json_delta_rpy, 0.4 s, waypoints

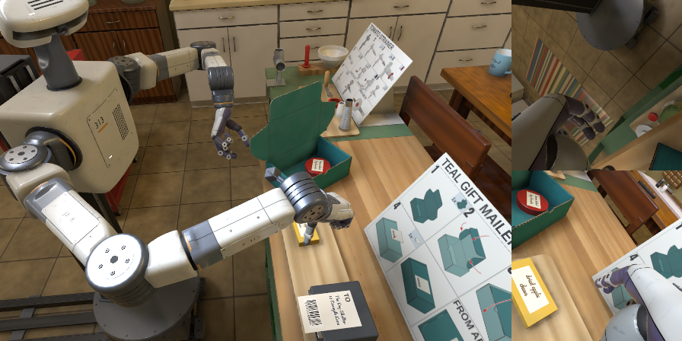R 692 -162 140, -1 3 -100, 68 74 2, 96, tips 15 -9 124, 24 103 125, 6 103 125, -10 40 66, -22 39 59. L 438 138 124, 69 -32 -65, 72 35 60, 41, tips 15 -19 124, 24 -75 125, 6 -74 125, -10 -40 66, -21 -39 60. Base. Camera 622 -670 763, -12 74 -66, 99 13 -4

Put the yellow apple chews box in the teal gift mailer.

{"right": {"position": {"x": -40.5, "y": 88.4, "z": -26.1}, "rotation": {"roll": 8.3, "pitch": 10.2, "yaw": -25.1}, "thumb": {"thumb_x": 0.2, "thumb_y": 0.4, "thumb_z": 0.2}, "index": {"index_x": 0.1, "index_y": -0.5, "index_z": 0.3}, "middle": {"middle_x": 0.0, "middle_y": 0.0, "middle_z": -0.1}, "ring": {"ring_x": -0.1, "ring_y": 0.3, "ring_z": -0.4}, "little": {"little_x": 0.4, "little_y": 0.2, "little_z": -0.4}}, "left": {"position": {"x": 0.1, "y": 0.0, "z": 0.0}, "middle": {"middle_x": 0.0, "middle_y": 0.1, "middle_z": 0.0}, "ring": {"ring_x": 0.0, "ring_y": 0.0, "ring_z": -0.1}, "little": {"little_x": 0.1, "little_y": -0.1, "little_z": 0.0}}, "base": {"forward": 0.1, "left": 0.0, "turn_left": 0.0}}
